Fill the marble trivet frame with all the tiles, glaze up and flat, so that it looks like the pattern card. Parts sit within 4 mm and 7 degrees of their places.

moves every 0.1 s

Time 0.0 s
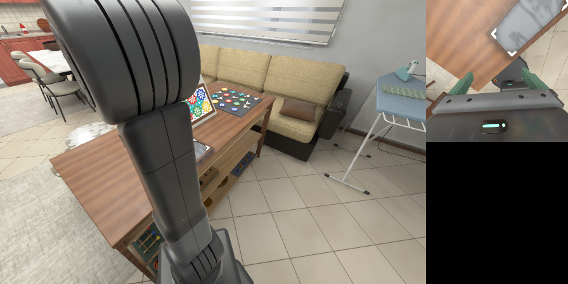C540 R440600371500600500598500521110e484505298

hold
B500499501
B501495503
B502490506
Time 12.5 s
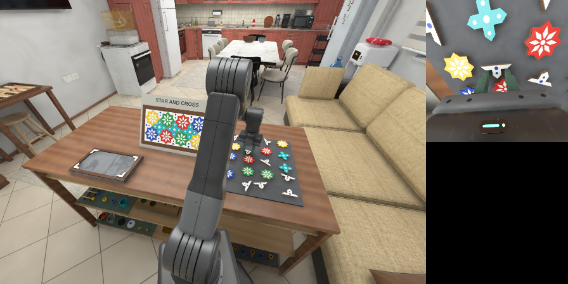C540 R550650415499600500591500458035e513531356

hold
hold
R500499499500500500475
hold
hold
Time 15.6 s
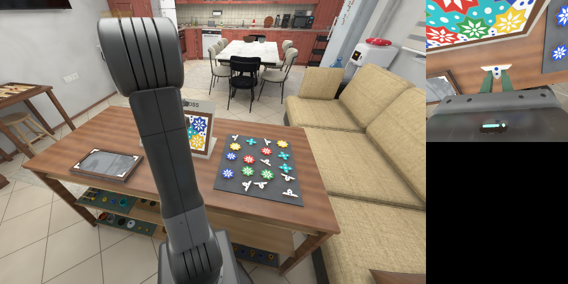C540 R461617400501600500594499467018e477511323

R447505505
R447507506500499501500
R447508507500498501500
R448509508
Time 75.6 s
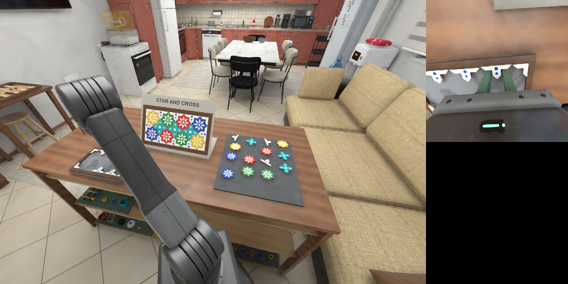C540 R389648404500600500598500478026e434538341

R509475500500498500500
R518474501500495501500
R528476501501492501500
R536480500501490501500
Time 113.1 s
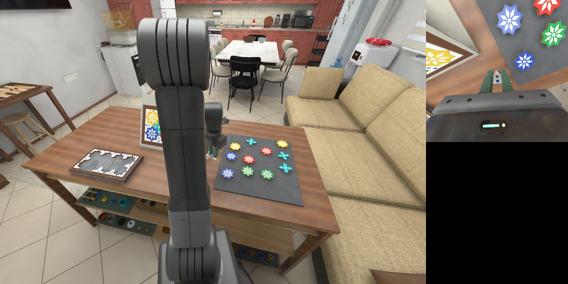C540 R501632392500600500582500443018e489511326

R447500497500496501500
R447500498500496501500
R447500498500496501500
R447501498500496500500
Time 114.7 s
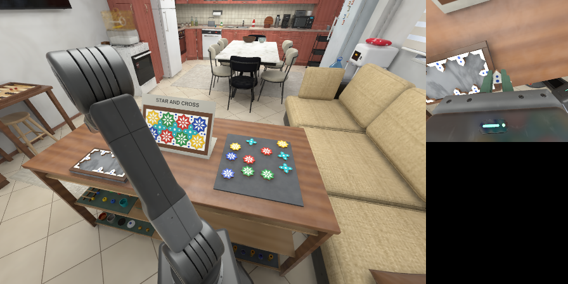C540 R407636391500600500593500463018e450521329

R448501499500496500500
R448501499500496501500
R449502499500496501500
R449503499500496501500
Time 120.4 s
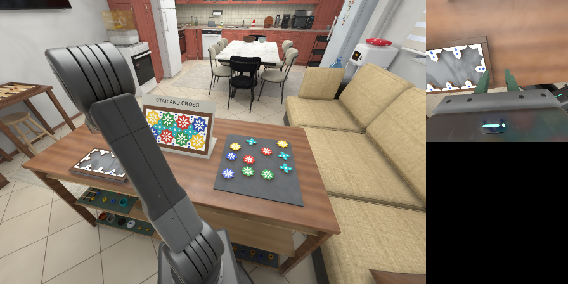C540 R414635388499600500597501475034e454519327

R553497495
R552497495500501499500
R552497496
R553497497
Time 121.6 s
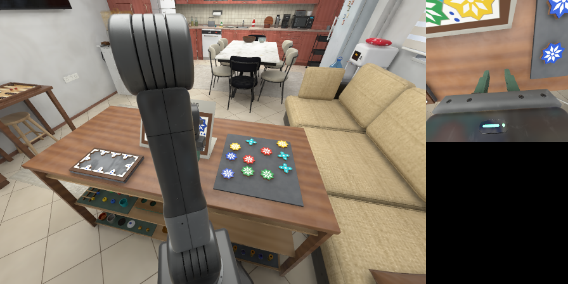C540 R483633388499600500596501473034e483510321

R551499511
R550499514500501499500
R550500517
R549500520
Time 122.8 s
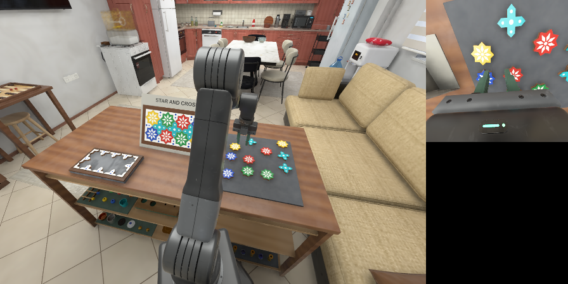C540 R543635420499600500595501470034e508526351

R532511539501501499500
R530513539
R525514536
R519514530500501500500
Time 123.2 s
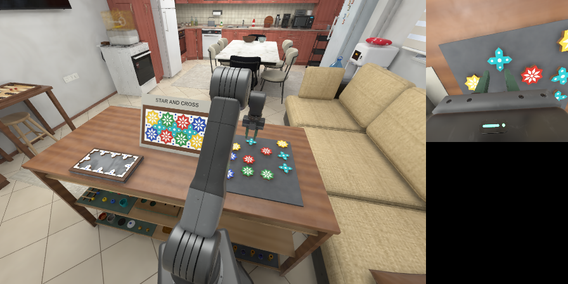C540 R557641437499600500595501469034e516540365

R512512522
R508509514
R504504506501500499500
R501500501
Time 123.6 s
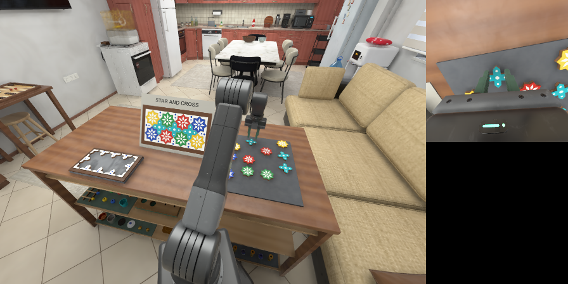C540 R561645444499600500595501469034e519548371

hold
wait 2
R499499499
R498499499
R497499499
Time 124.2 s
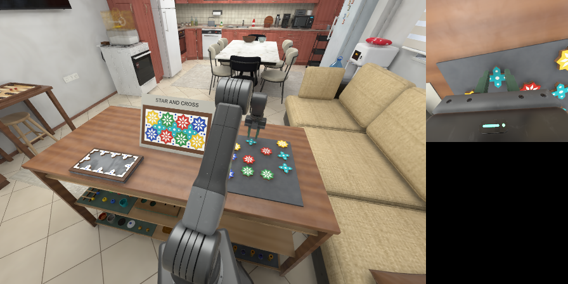C540 R561645444499600500595501469034e519548371

hold
hold
hold
R500504499
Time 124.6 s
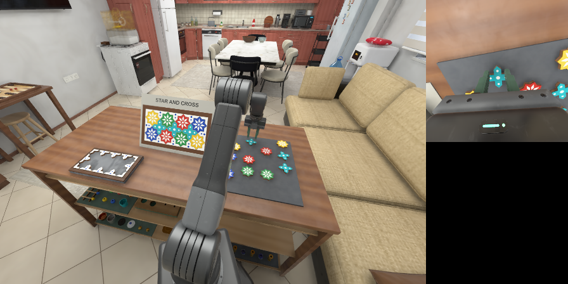C540 R561645444499600500595501469034e518548371

R500509499
R500511499
R500509499
R500507499
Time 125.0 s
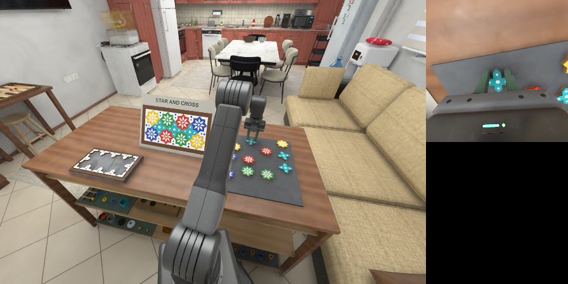C540 R561650444499600500595501469034e519549372

R500504499
hold
R499499499
R499499499500500500475
hold
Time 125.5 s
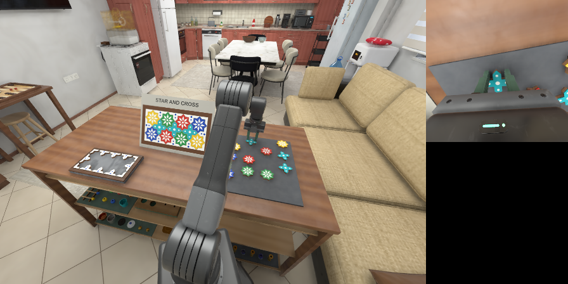C540 R561651444499600500595501469034e519550372

hold
hold
hold
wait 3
R499490499
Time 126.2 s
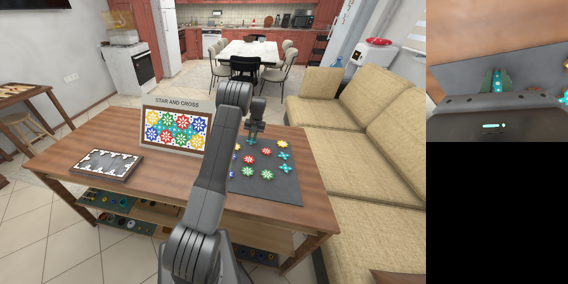C540 R561651444499600500595501469018e519550372

R499480498
R495472492
R490468485
R483470477500499500500
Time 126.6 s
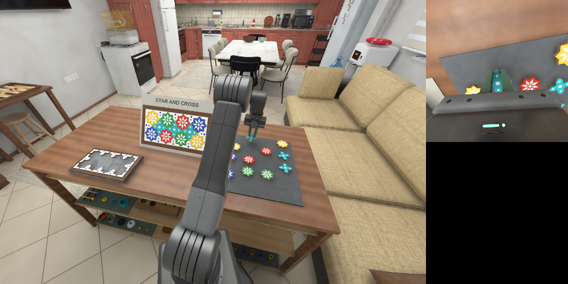C540 R559640441499600500595501469018e517543367

R478476470
R473482464
R469487461500499500500
R466489461
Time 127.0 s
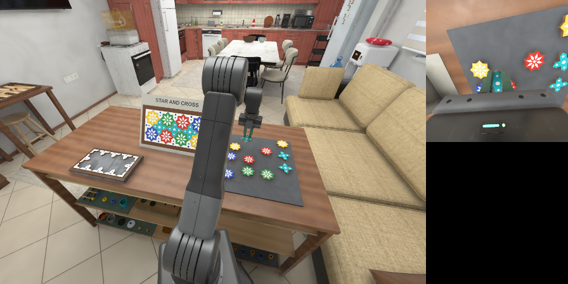C540 R548632426500600501595501470018e509528354

R464490463
R462490465
R460491466499499500500
R459492468
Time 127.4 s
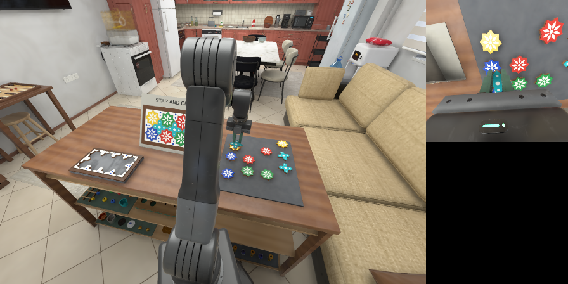C540 R531628411500600501596500471018e500518340

R458492471
R456493473500499501500
R454494476
R453495479
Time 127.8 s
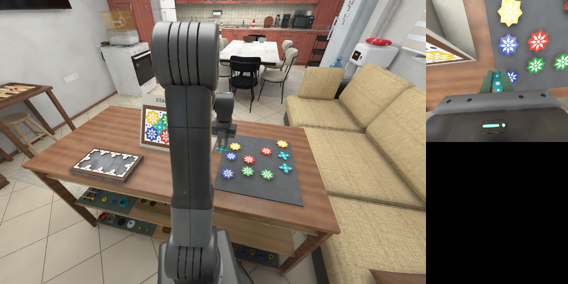C540 R512626399500600501596500472018e492512327

R452495481
R450496484500499500500
R450498487
R449499490
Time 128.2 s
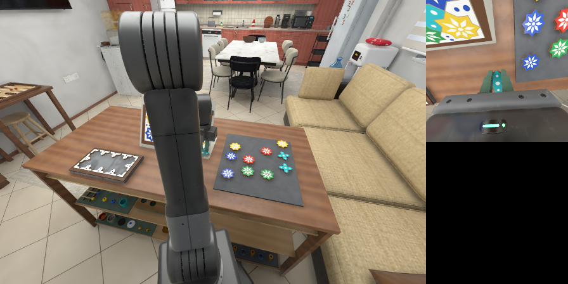C540 R490624392501600501596500473018e486509319

R449499493500499501500
R449500496
R448501498
R448501500
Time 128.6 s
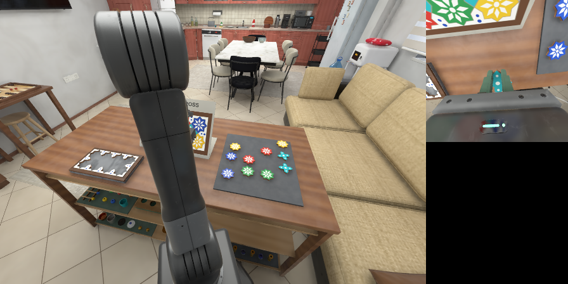C540 R468625390500600501596500474018e479509317

R448502502500499501500
R448503503
R448503505
R449503506500499501500
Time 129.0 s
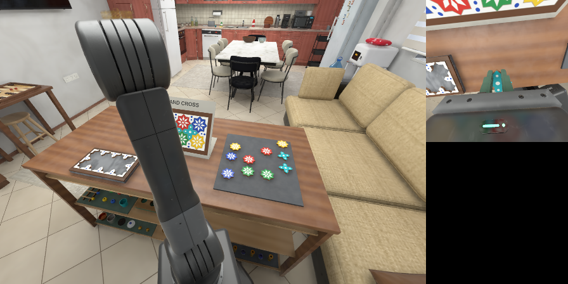C540 R445626391500600501597500475018e470512321

R449504507
R449504508
R449505508500499500500
R450505509
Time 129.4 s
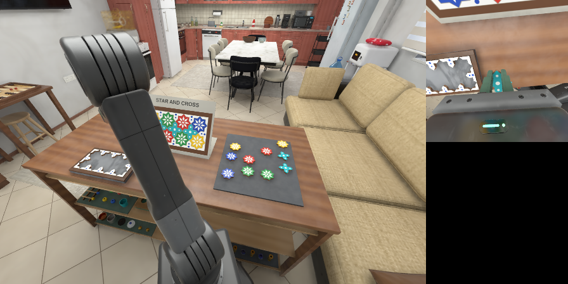C540 R422628394500600501597500476018e459517327

R450505509500499501500
R450505509
R451505509
R451506509
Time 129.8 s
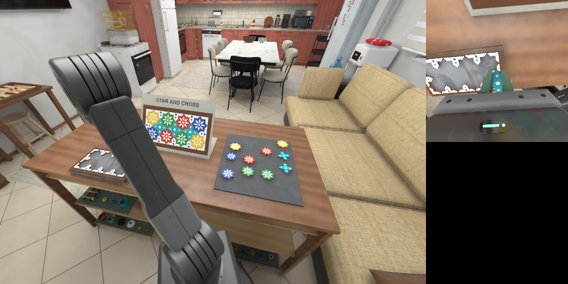C540 R400630399500600500597500477018e446525333

R451506509500499501500
R451508509
R451510508
R450513507501499501500
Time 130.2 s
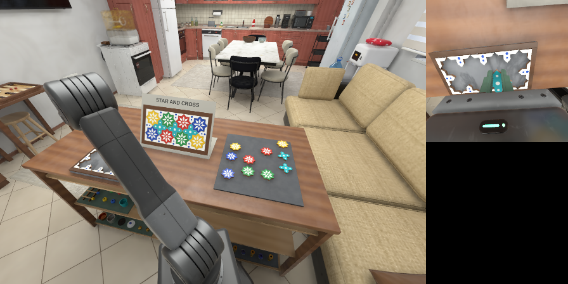C540 R377635403500600500597500477018e432537338

R452515507
R458516505500499500500
R466516504
R475513503
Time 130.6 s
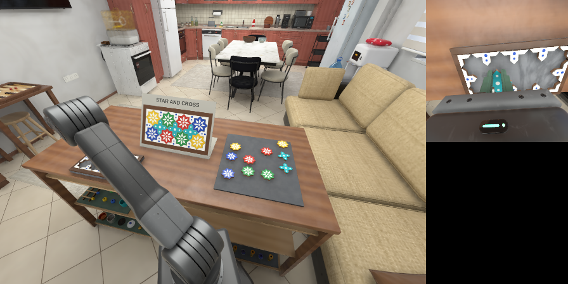C540 R358642405501600500598500479018e419552342

R484508502
R493503500
hold
hold
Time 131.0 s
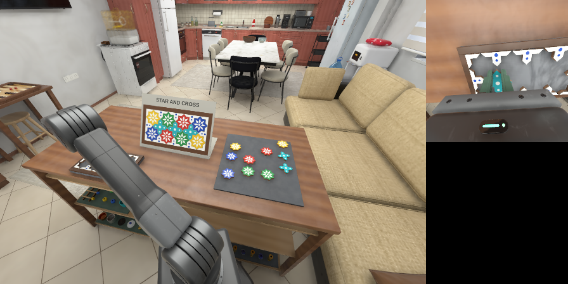C540 R354645406500600500598500479018e416557343

hold
hold
R502499500
R503499500
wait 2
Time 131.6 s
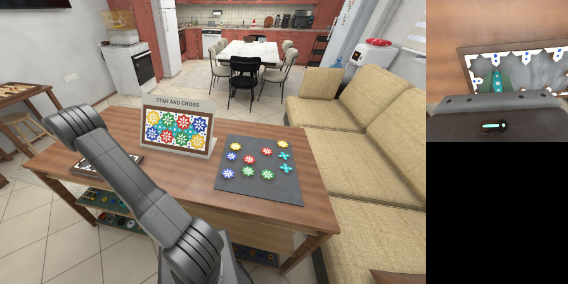C540 R354645406500600500598500479018e416556343

hold
R501502499500500501500
R500506498
R500507499
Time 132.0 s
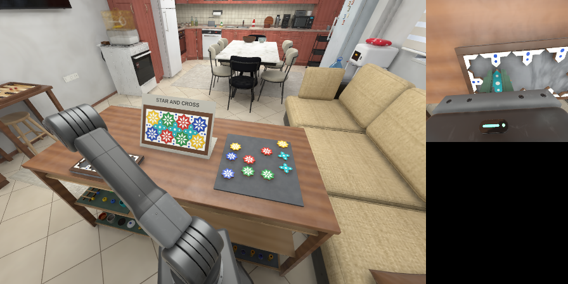C540 R354647406499600500598501479018e416557343

R501507499
R501505499
R501503499
hold
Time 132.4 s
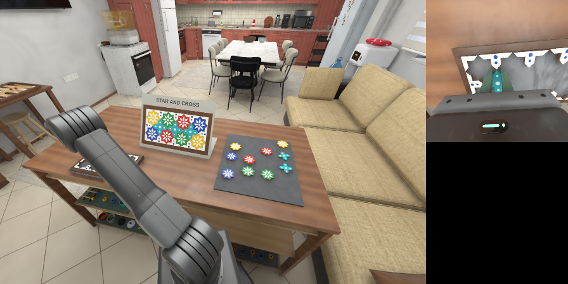C540 R354649406499600500598501479018e415558343

hold
R501499500
hold
R501499499500500500510
R501499499500500500508
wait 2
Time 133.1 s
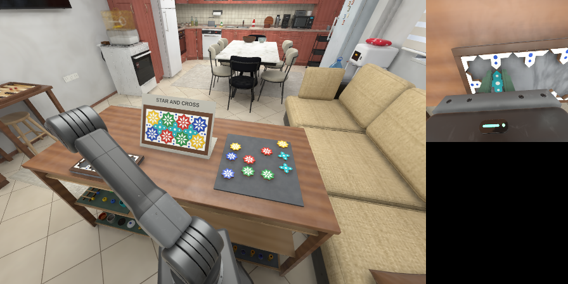C540 R354649406499600500598501479026e415558343

hold
hold
R501490500
R503481499500500500508
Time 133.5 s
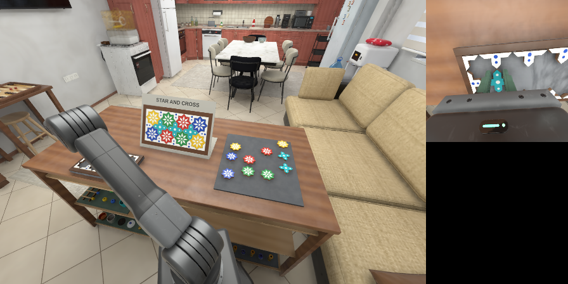C540 R354646406499600500598501479026e416557343

R510476499
R519477498
R530481498
R540487498500499500500
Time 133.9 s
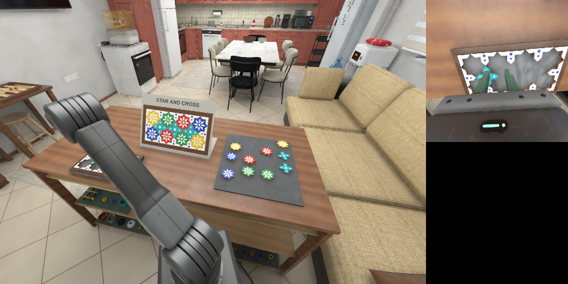C540 R364638405499600500598501479034e422548341

R548493497
R552497495
R554498495
R555499496
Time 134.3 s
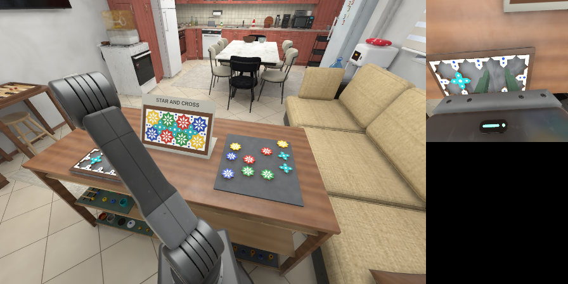C540 R387637404499600500598501480034e435535339

R555499495
R554499495
R554498495
R555499495
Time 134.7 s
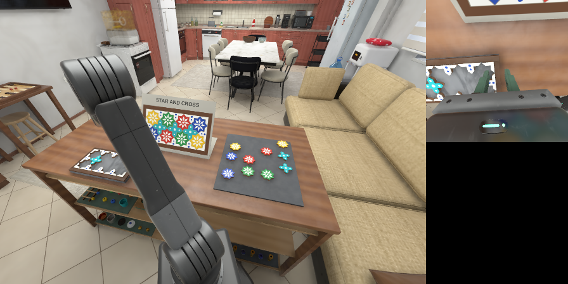C540 R411637402499600500598501480034e448526336

R555499494500499500500
R554499494
R554499495
R554499495
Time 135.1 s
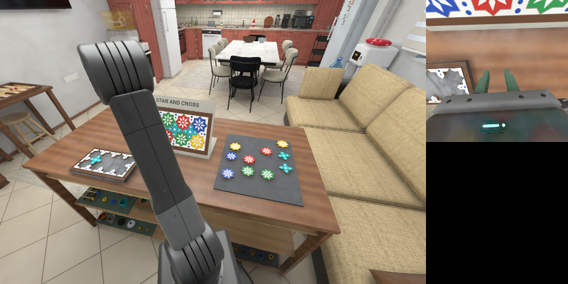C540 R434637400498600500598502481034e460519333

R554499494
R554499494
R554499495
R554499495
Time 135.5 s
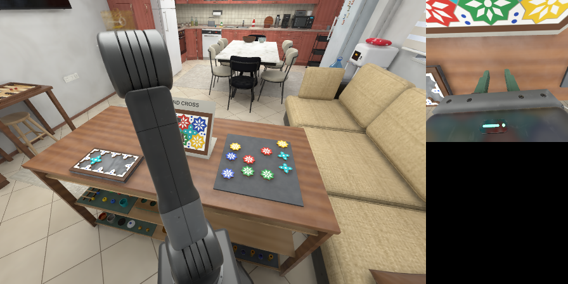C540 R458637397498600500598502481034e471515331

R554499495
R554500495500499499500
R554500495
R554499495
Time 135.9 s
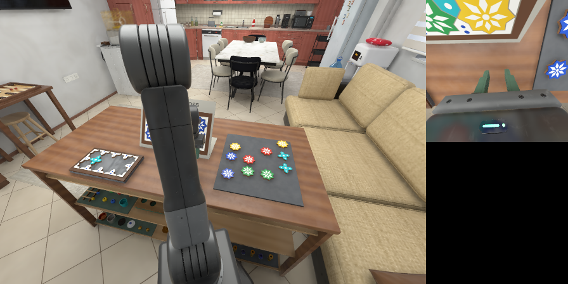C540 R482637395498600500598502482034e480513330

R554499496
R554499496
R554499496
R554500496
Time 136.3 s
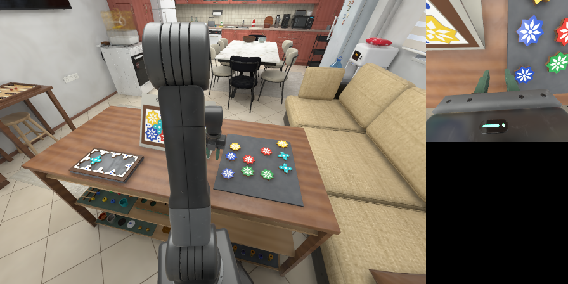C540 R506637393498600500598502482034e489513330

R554500497
R554499498
R554499498
R554500498500499499500
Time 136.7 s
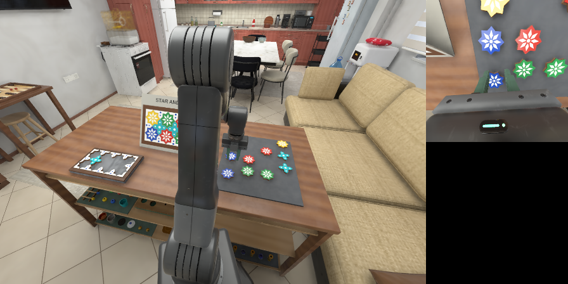C540 R530637392498600500598502482034e499514332

R554500499
R554499499
R554499500
R553500500
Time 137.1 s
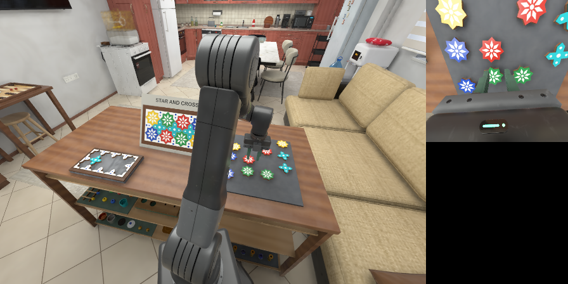C540 R554637392498600500598502482034e510517336

R553502501
R554504501
R554507501
R551510501
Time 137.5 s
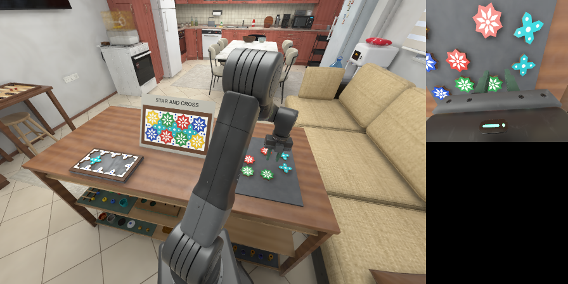C540 R577640393499600500598501482034e523524341

R545511501
R537511501500499499500
R527509501
R517507501
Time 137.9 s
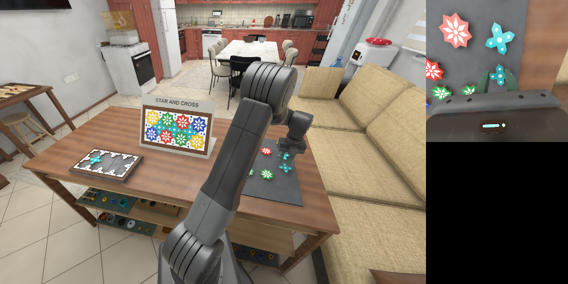C540 R592644393499600500599501483034e534531345

R508503500
hold
hold
hold
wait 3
